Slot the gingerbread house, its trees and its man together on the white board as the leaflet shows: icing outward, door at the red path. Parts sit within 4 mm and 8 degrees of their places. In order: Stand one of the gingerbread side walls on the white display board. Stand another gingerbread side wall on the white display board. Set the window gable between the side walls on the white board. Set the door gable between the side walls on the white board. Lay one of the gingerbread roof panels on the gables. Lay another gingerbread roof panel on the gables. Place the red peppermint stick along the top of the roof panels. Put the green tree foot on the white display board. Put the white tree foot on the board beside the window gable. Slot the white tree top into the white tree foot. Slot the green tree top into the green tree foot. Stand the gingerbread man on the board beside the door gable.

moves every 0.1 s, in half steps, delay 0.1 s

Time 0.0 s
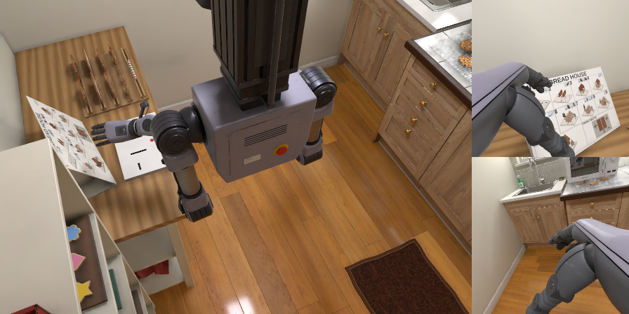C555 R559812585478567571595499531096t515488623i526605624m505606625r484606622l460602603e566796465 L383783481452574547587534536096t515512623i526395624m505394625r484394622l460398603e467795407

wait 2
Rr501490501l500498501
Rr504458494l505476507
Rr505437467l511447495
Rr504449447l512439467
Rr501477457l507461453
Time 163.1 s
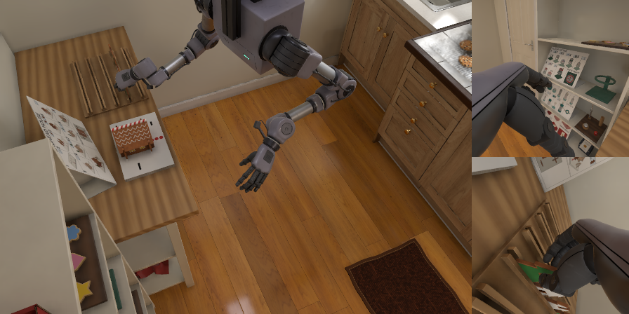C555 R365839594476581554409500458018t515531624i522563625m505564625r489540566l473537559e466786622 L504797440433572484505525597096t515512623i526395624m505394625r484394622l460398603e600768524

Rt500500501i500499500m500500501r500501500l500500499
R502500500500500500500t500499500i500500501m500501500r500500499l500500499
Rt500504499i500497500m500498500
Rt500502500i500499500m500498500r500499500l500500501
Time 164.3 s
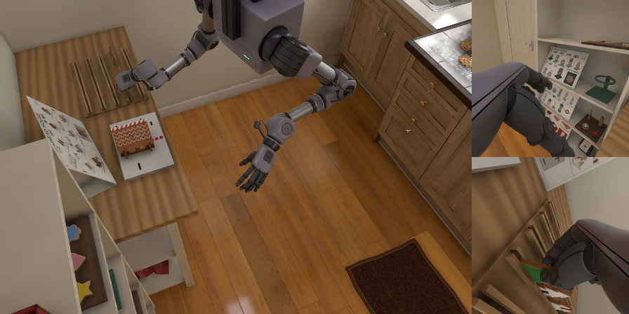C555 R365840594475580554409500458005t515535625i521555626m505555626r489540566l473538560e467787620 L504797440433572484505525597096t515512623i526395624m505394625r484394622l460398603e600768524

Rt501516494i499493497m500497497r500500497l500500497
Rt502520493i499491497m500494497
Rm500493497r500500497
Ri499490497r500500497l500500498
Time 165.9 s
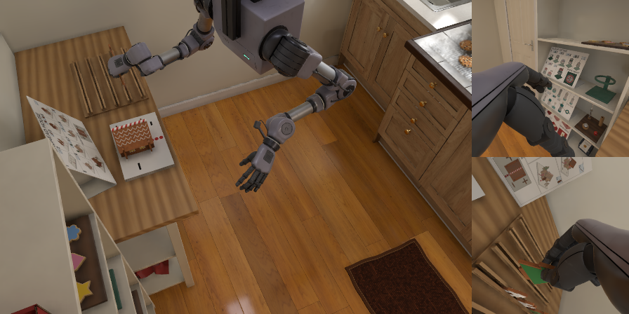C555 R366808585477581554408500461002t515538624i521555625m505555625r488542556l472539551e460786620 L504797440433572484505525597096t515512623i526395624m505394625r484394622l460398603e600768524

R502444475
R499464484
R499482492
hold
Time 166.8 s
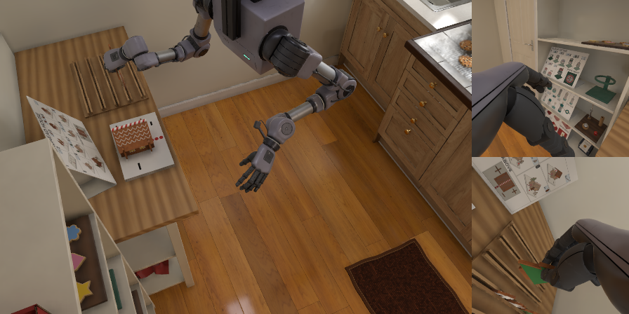C555 R366797580478581554407500462002t515538624i521555625m505555625r488543555l472540551e455789611 L504797440433572484505525597096t515512623i526395624m505394625r484394622l460398603e600768524

B509522499
B512531499
B515539499
B518546500
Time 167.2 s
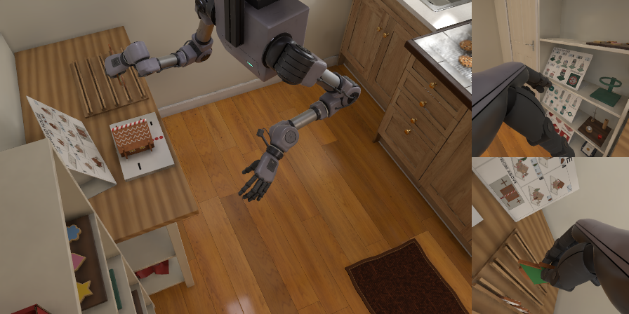C555 R371797566478581554407500463002t515538624i521555625m505555625r488543555l472540551e460789597 L508798426433572484505525597096t515512623i526395624m505394625r484394622l460398603e604768510

B521553499
B523558499
B523560499
B523561499
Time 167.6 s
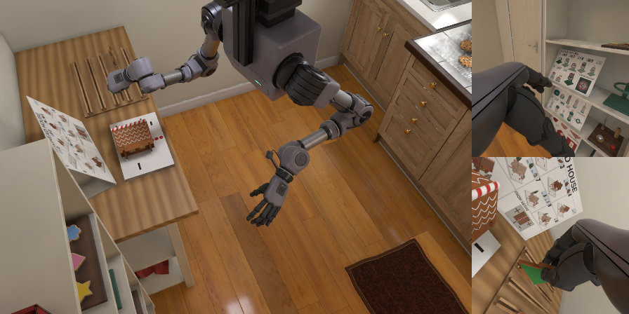C555 R377797544478581554407500463002t515538624i521555625m505555625r488543555l472540551e465789578 L514797404433572484505526597096t515512623i526395624m505394625r484394622l460398603e609768491

B524561499
B524562499
B524560499
B522555499
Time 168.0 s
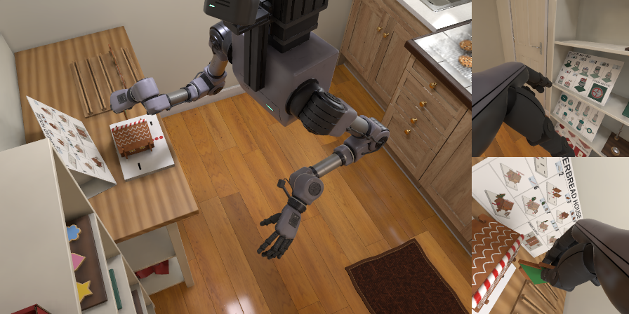C555 R386797516478581554407500463002t515538624i521555625m505555625r488543555l472540551e474789550 L522797376433572485505526597096t515512623i526395624m505394625r484394622l460398603e617768462

Rt503516495i499490496 B519550500
B517544500
B514537499
B512530499
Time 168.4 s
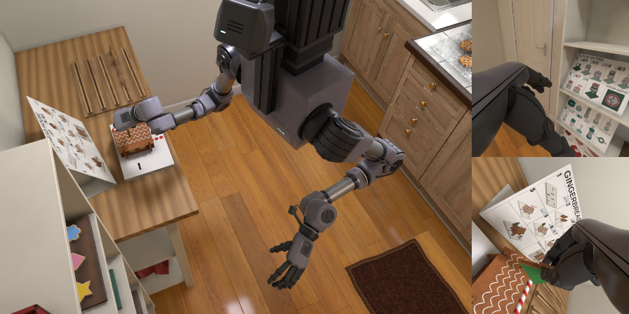C555 R392797494478581555407500463002t515538624i521555625m505555625r488543555l472540551e480789527 L528797354433572485506525597096t515512623i526395624m505394625r484394622l460398603e624768439

B508520500
B505512500
hold
hold
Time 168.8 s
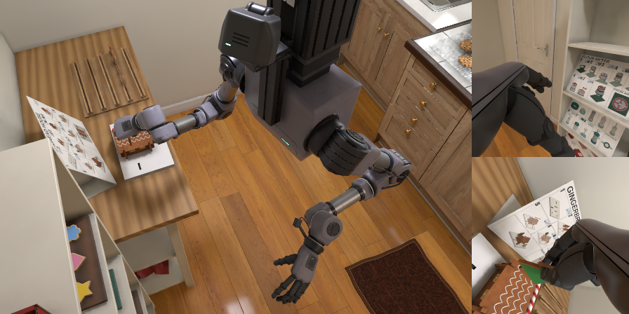C555 R394797486478581555407500463002t515538624i521555625m505555625r488543555l472540551e483789516 L531797345432572485506525597096t515512623i526395624m505394625r484394622l460398603e627768428

hold
hold
hold
R506506487500496500500
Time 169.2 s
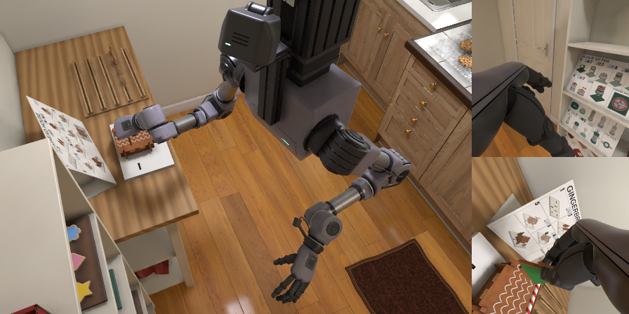C555 R394797486478581555407500463002t515538624i521555625m505555625r488543555l472540551e483789517 L530797346433572485506525597096t515512623i526395624m505394625r484394622l460398603e627768428

R512516476502494502500
R511540480
R505564493
R500576502
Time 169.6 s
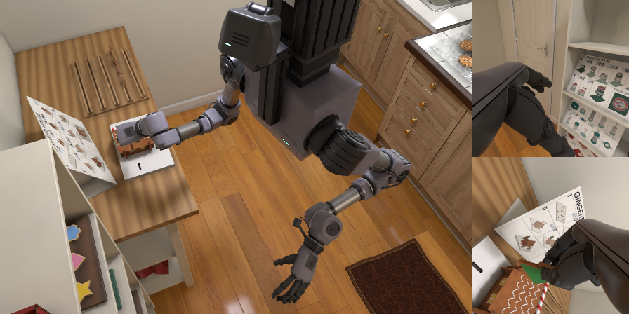C555 R396805483476580555408500461002t515538624i521555625m505555625r488543555l472540551e491792510 L530797345433572485506525597096t515512623i526395624m505394625r484394622l460398603e627768428

R500582502
R500580500
R500578500
R500578500
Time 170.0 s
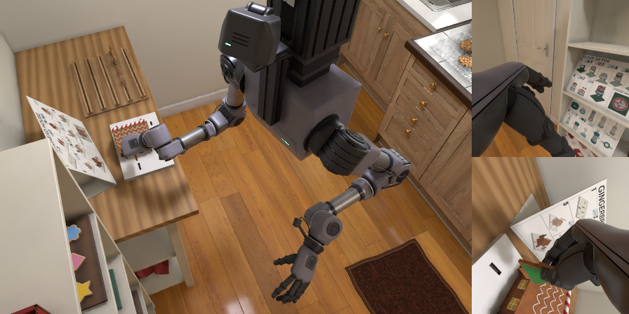C555 R396821483477580555408500461002t515538624i521555625m505555625r488543555l472540551e495793510 L530797346433572485506525597096t515512623i526395624m505394625r484394622l460398603e627768428

R502572500
R502558500
R500542500
R500520500
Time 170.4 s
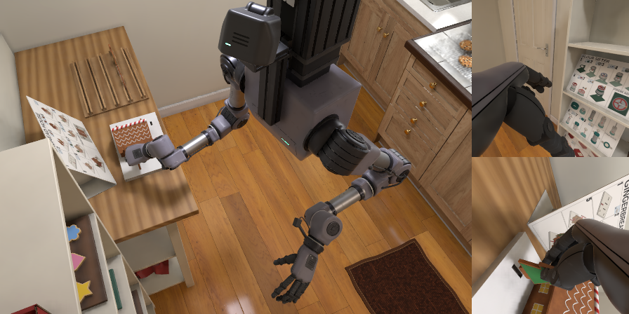C555 R396836483476580555408500461002t515538624i521555625m505555625r488543555l472540551e498794508 L531797346433572485506525597096t515512623i526395624m505394625r484394622l460398603e627768428

hold
hold
hold
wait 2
R498500502
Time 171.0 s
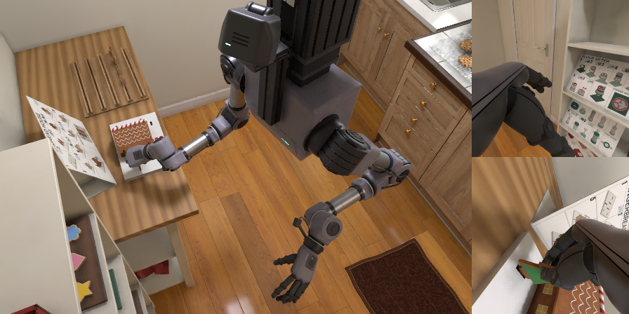C555 R396837483476580555408500461002t515538624i521555625m505555625r488543555l472540551e499794508 L530797346432572485506525597096t515512623i526395624m505394625r484394622l460398603e627768428

hold
hold
hold
R500506498
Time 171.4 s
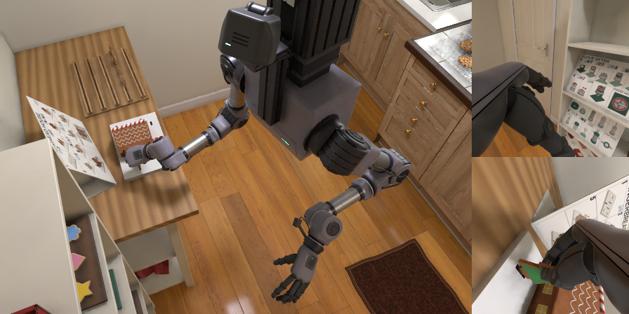C555 R396837483476580555408500461002t515538624i521555625m505555625r488543555l472540551e498794508 L530797346433572485506525597096t515512623i526395624m505394625r484394622l460398603e627768428

R500510498500498498500
R500512500
R498512500
R500514500
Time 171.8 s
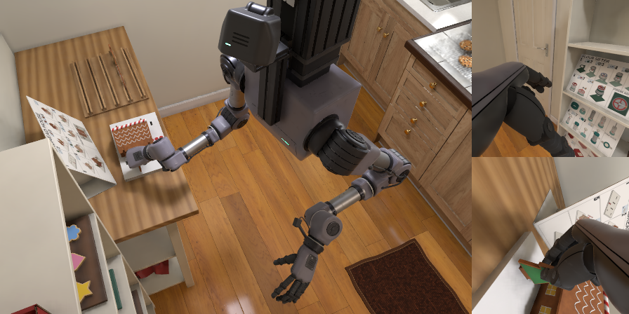C555 R396839483477580555408500460002t515538624i521555625m505555625r488543555l472540551e498794508 L530797346432572485506525597096t515512623i526395624m505394625r484394622l460398603e627768428

R500512500
R500506500
hold
hold
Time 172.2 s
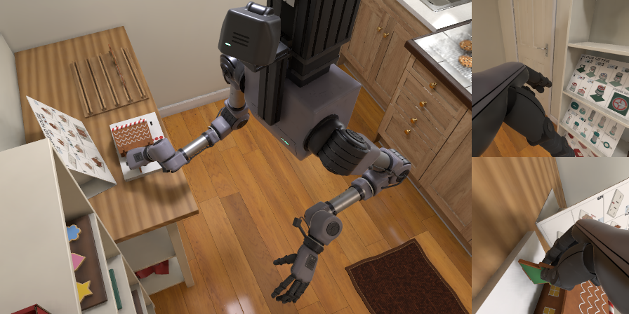C555 R396841483476580555408500460002t515538624i521555625m505555625r488543555l472540551e498794507 L530797346432572485506525597096t515512623i526395624m505394625r484394622l460398603e627768428

Rt502512496i499492497m500495497
Rt501504499i500497499m500498499
Rt500499500i500501500m500501500
hold
Ri500501500m500501500
Rt500499500i500501500m500501500
Rt500497500i500503500m500503500
Rt501493500i501507500m500506500r500499503l500499502
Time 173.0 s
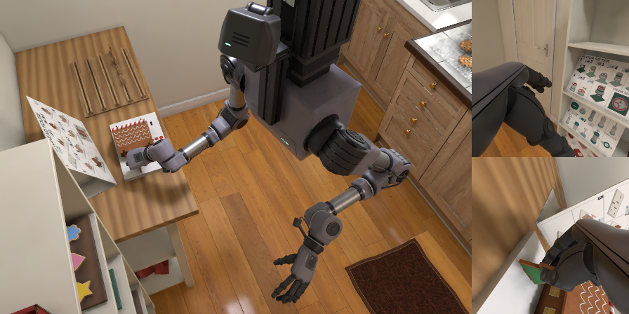C555 R396841483477580555408500460007t515535625i521557626m505557625r488543555l472540551e498794507 L530797346432572485506525597096t515512623i526395624m505394625r484394622l460398603e627768428

Rm500506500r500499505l500499504
Rt500496500r500499505l500499505
Rt500499500m500502500r500499506l500499505
Rr500499505l500499504
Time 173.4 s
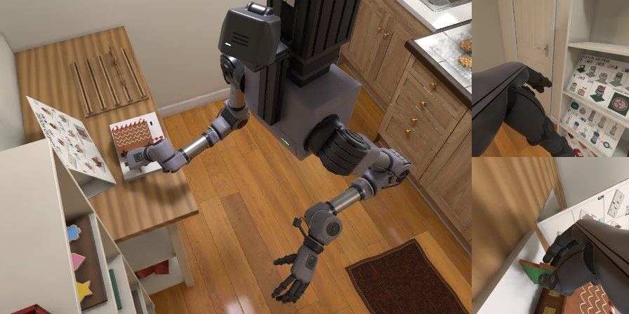C555 R396841483477580555408500460019t515529625i522563626m505563625r488542560l473539555e498794507 L530797346432572485506525597096t515512623i526395624m505394625r484394622l460398603e627768428

Rr500499504l500499503
Rr500499503
Rl500500501
Rr500500501
R500498500
R500484500
